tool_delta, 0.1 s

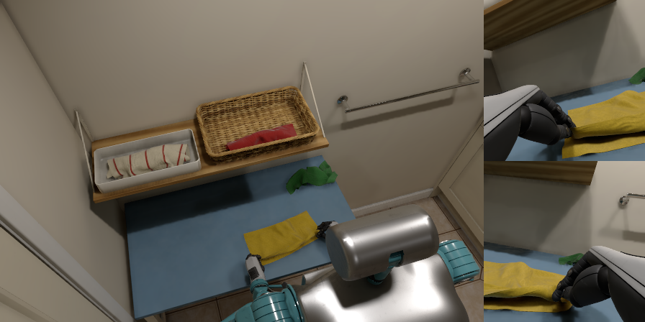R 263 1355 674, -66 70 27, -8 -42 90, 0, tips 9 50 121, 19 34 118, 2 55 129. L 17 1355 566, 16 76 63, 56 45 -69, 0, tips 11 -47 123, 22 -48 125, 4 -51 127. Base. Camera 1386, -3 79 61, 100 3 0

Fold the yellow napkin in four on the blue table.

R498497500498500500500t510528483i499489494m503479488 L499504500502500500500t509467480i496525486m501517490 B500500500
